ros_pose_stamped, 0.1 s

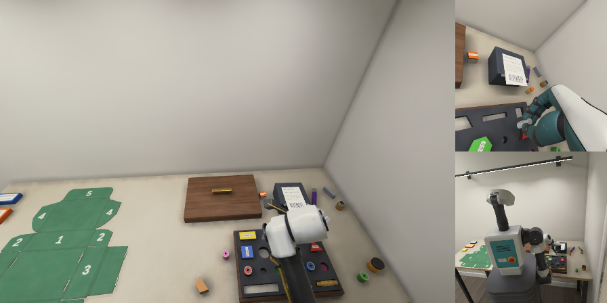R 308 -337 130, -4 -8 -100, 62 -78 4, 3, tips 16 36 124, 23 54 125, 6 54 125, -10 43 56, -22 42 51. Base. Camera 73 -24 706, 75 -19 -63, -25 -97 0
pose: {position: {x: 0.3079, y: -0.3369, z: 0.1304}, orientation: {x: 0.944, y: 0.328, z: -0.034, w: 0.031}}
gripper: {position: 0.0028}
thumb: {thumb_x: 0.0158, thumb_y: 0.0363, thumb_z: 0.1241}
index: {index_x: 0.0233, index_y: 0.0543, index_z: 0.1253}
middle: {middle_x: 0.0059, middle_y: 0.0539, middle_z: 0.1252}
ring: {ring_x: -0.0100, ring_y: 0.0433, ring_z: 0.0557}
little: {little_x: -0.0220, little_y: 0.0416, little_z: 0.0509}
base: {forward: 0.0000, left: 0.0000, turn_left: 0.000}

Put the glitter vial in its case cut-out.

pose: {position: {x: 0.2945, y: -0.3290, z: 0.1236}, orientation: {x: 0.949, y: 0.312, z: -0.039, w: 0.032}}
gripper: {position: 0.0000}
thumb: {thumb_x: 0.0157, thumb_y: 0.0479, thumb_z: 0.1202}
index: {index_x: 0.0221, index_y: 0.0494, index_z: 0.1235}
middle: {middle_x: 0.0053, middle_y: 0.0472, middle_z: 0.1218}
ring: {ring_x: -0.0102, ring_y: 0.0435, ring_z: 0.0556}
little: {little_x: -0.0215, little_y: 0.0413, little_z: 0.0511}
